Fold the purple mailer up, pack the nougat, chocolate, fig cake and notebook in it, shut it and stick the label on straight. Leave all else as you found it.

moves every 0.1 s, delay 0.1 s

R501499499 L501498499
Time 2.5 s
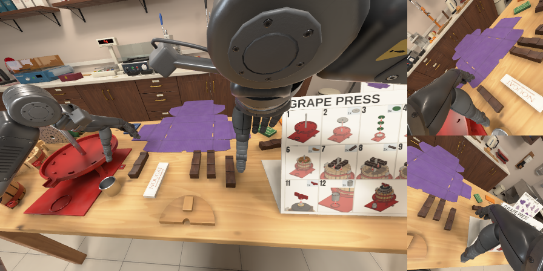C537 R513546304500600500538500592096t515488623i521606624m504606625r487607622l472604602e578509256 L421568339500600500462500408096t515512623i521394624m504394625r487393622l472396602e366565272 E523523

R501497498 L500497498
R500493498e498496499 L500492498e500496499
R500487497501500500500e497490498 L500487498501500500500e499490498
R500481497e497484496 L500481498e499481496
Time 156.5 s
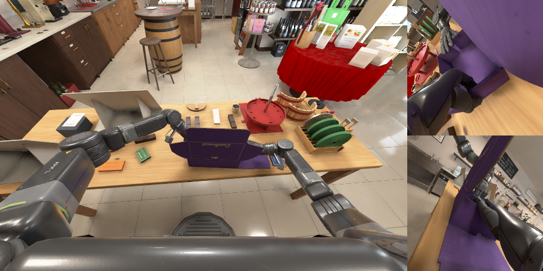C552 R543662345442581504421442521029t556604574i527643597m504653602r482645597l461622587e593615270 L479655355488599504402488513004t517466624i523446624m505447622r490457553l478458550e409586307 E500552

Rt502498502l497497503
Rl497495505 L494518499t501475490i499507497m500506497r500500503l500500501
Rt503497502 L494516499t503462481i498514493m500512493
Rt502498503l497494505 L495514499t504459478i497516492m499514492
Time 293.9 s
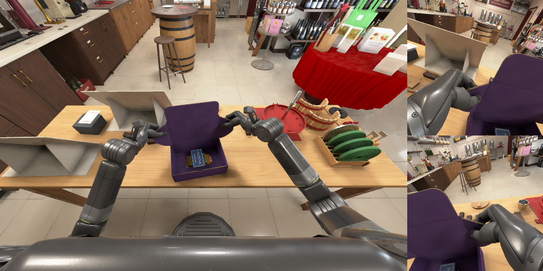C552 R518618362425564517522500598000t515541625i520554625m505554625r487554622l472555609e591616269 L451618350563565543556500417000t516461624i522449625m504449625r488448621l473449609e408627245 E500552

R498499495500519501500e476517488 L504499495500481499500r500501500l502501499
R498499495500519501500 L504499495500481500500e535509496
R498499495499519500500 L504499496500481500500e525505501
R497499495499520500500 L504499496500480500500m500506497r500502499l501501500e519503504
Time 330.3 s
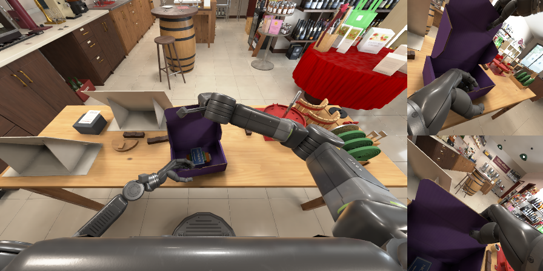C552 R495599360493594532482467593000t515540625i520553625m504553626r487554622l472556609e578583309 L482639312593536493492502400044t515483624i521423625m504423625r487423622l472421609e392617226 E500552

R502504494518501504500e510513489
R501505497518501504500
R501505498519501504500
R501505499519501504500 Ll498501501
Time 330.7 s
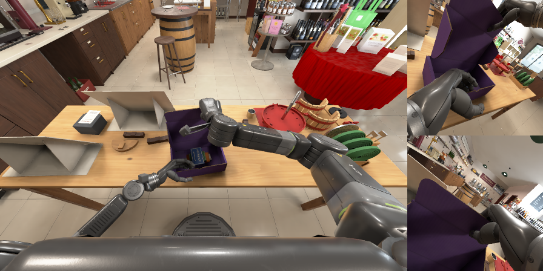C552 R495599359489583554484445582000t515540625i520553625m504553626r487554622l472557609e582588305 L482639312593536493492502400044t515483624i521423625m504423625r487423622l472421608e392617226 E500552

R501506499519501504500
R501506499519501504500 Ll499500501
R501506499519501504500e503515488
R501507499519501504500e502514489
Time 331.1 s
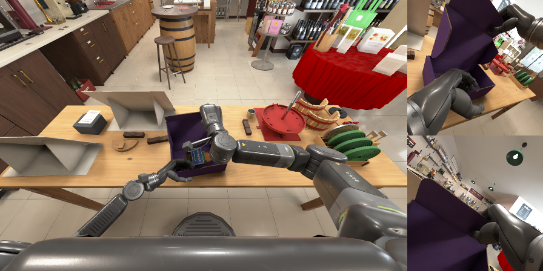C552 R496600358485564575487423563000t515540625i520553625m504553626r487554622l472557609e585596299 L482639312593536493492502400044t515483624i521423625m504423625r487423622l472421610e392617226 E500552

R501507499519501505500e500515488 Ll499500500
R501507498519501505500e498515488
R501507499519501504500
R501508499519501504500
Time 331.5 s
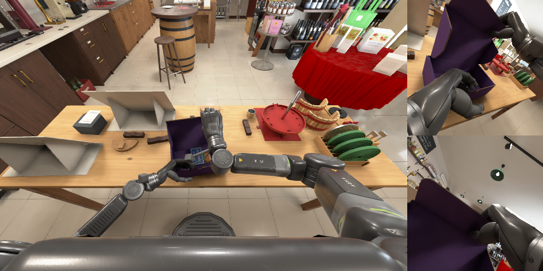C552 R496601357483542589491409541000t515540625i520553625m504553626r487554622l472557609e585600295 L482639312593536493492502400044t515483624i521423625m504423625r487423622l472421610e392617226 E500552

R501508499519501505500
R500507499517501504500
R500506500513501503500
R500504501508500503500
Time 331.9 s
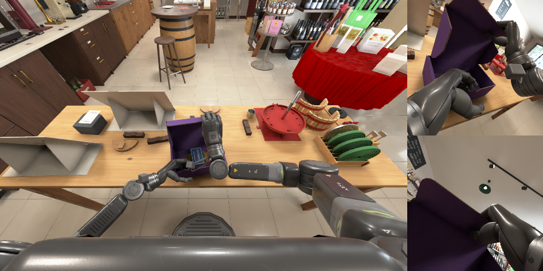C552 R496602356482521596495402520000t515540625i520553625m504553626r487554622l472557609e583605292 L482639312593536493492502400044t515483624i521423625m504423625r487423622l472421609e392617226 E500552

hold
Ll499500499
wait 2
Rt501512496i500496498m500496498r500498499l500499500
Rt499500500i500499500m500499500r500499500l500500501
Rt500499500i500501500m500501500r500501500l500501500
Rt500499500i500501500m500502500r500502500l500502500 Ll498500501
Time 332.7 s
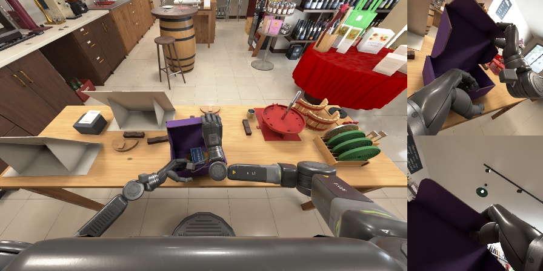C552 R496602356481518597496402517000t515539625i521554625m504553626r487554622l472558610e583605292 L482639312593536493492502400044t515483624i521423625m504423625r487423622l472421608e392617226 E500552

Rt500498500i500502500r500503500l500503500
Rt500498500i500503500m500503500r500503500l500503500 Ll499500501
Rt500491499i500509500m500508499r500507500l499507500
Rt500488499i500514500m500513499r501509499l500508499 Ll499501500
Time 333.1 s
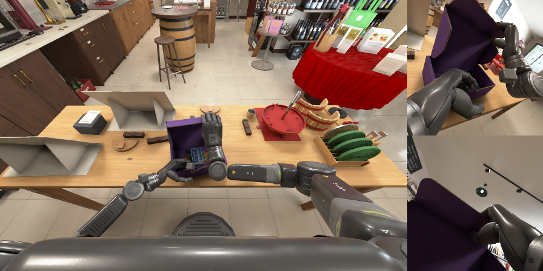C552 R496602356481518597497402517004t515536625i521556625m504556626r487557622l472562610e583605292 L482639312593536493492502400044t515483624i521423625m504423625r487423622l472420609e392617226 E500552

Rt500485499i500518500m500514499r501513500l502515498
Rt500487500i500514500m500514500r500511500l501515498
Ri500507500r500511500l501515498
Rr500506500l502510499
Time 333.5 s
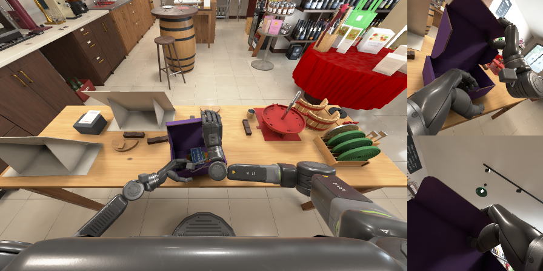C552 R496602356481517597497402517040t515519624i521576625m504574625r488572622l473581608e583605292 L482639312593536493492502400044t515483624i521423625m504423625r487423622l472421609e392617226 E500552

Rl501506499
Rl501503499
R500499501499500500500l500500499
R500496500496500499500l500498501
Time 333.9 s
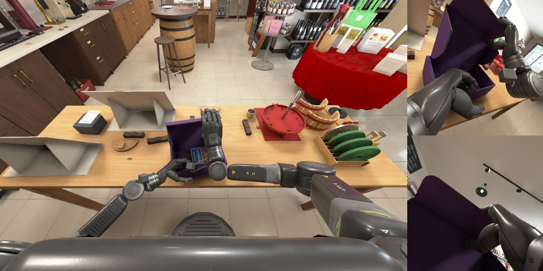C552 R496603356481518597497402517045t515517625i521577625m504576625r488577622l474589607e583605292 L482639312593536493492502400044t515483624i521423625m504423625r487423622l472421609e392617226 E500552

R501490498491500498500i501499501l500497501
R502483496487501498500l500496502e508491504 Ll499500500
R502476493486500498500l500496501e508489506
R502471490487500497500l499493501e506488508
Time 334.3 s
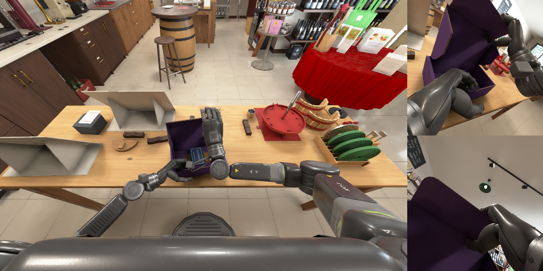C552 R496598354482531593495405530044t515517625i522576626m504577625r488577622l473586608e585602293 L482639312593536493492502400044t515483624i521423625m504423625r487423622l472421609e392617226 E500552

R502469489490500498500i499500499e504489507
R502468489494500499500e501489508
R502468490499500500500e500491507
R502467491505500501500i500501500e500493506
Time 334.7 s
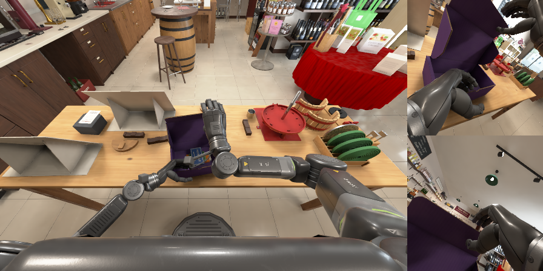C552 R497587349483542589493409542044t515517625i521576625m504577625r488577622l472580609e586598296 L482639312593536493492502400044t515483624i521423625m504423625r487423622l472421609e392617226 E500552

R501469496509500502500e499494506
R499474505509500502500
R498480517507500501500
R496486527 Ll499500500
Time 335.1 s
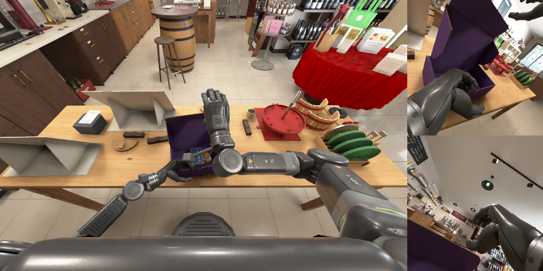C552 R497576348482534592494406533045t515517625i521577625m504577625r488577622l472580609e586596298 L482639312593536493492502400044t515483624i521423625m504423625r487423622l472421609e392617226 E500552

R496491527
R496496520
R498498511e498495504
hold
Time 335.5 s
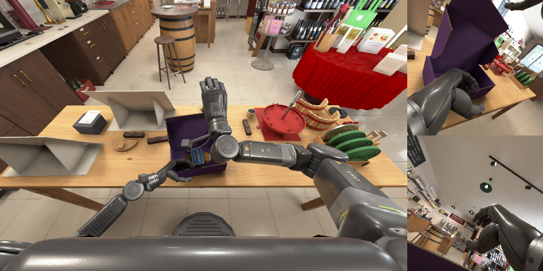C552 R496571357482531593495405530045t515517625i521577625m504577625r488577622l472580609e584593301 L482639312593536493492502400044t515483624i521423625m504423625r487423622l472421609e392617226 E500552

R500500502
hold
hold
R501506498
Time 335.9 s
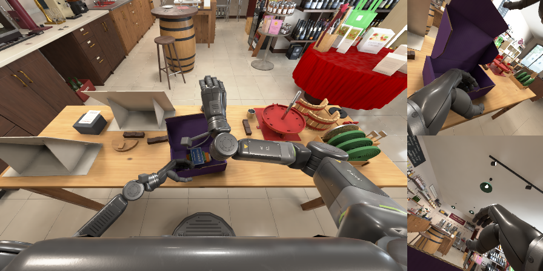C552 R496571358482531593495405530045t515517625i521577625m504577625r488577622l472580609e584592301 L482639312593536493492502400044t515483624i521423625m504423625r487423622l472421609e392617226 E500552

R501513495
R502519493
R502518493
R502517492e504507493
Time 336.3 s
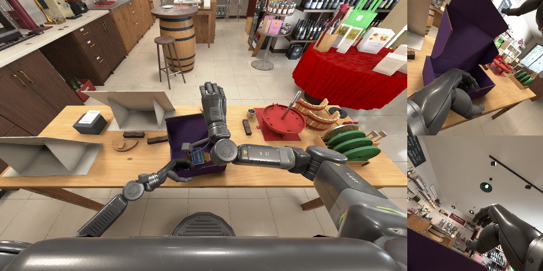C552 R496577355482531593495405530045t515517625i521577625m504577625r488577622l472580609e585596298 L482639312593536493492502400044t515483624i521423625m504423625r487423622l472421609e392617226 E500552

R503515489e504506494
R503515488e504506493
R502517489
R502518492t500497500
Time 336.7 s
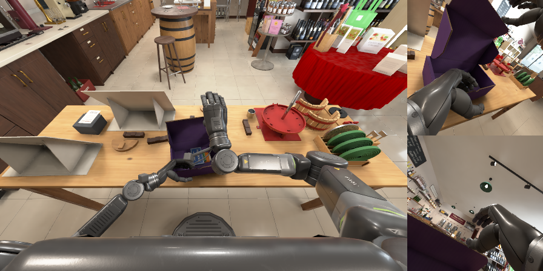C552 R497582351482530594495405530041t515520624i521577625m504577625r488577622l472580609e586598296 L482639312593536493492502400044t515483624i521423625m504423625r487423622l472421609e392617226 E500552

R502520493t500495500 Ll499500500
R501520495
R501521498t500493500
R500522500t500493500
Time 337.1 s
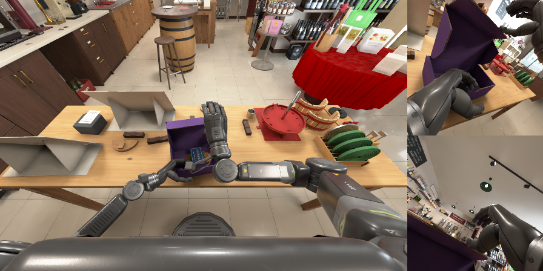C552 R498589347482530594495405530041t515520624i521577625m504577625r488577622l472580609e587601293 L482639312593536493492502400044t515483624i521423625m504423625r487423622l472421609e392617226 E500552

R500522502t500493500e500505495
R500521504499500500500t501494500e499503498
R500519505496500499500
R499514507490500498500t500495501
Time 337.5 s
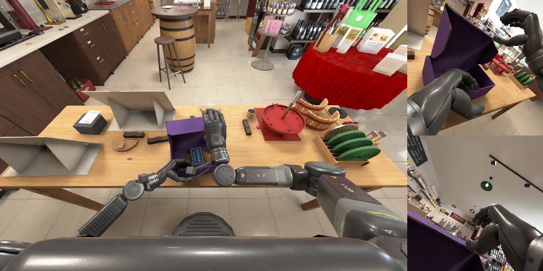C552 R498597347482531593495405531044t515518624i521577625m504577625r488577622l472580609e587603291 L482639312593536493492502400044t515483624i521423625m504423625r487423622l472421609e392617226 E500552

R499507509484500497500
R498503509481500496500
R498503509480500496500t500494501e498490511
R498503509479500496500e496488513
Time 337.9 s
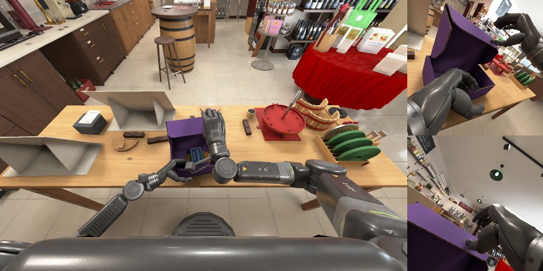C552 R497601350484554582490416554044t515517624i521577625m504577625r488577622l472580609e587601293 L482639312593536493492502400044t515483624i521423625m504423625r487423622l472421609e392617226 E500552

R499502510479500496500e495487514
R498502510479500496500t500495500e494487514
R498503510479500496500t500496500e493486515
R498503510479500496500
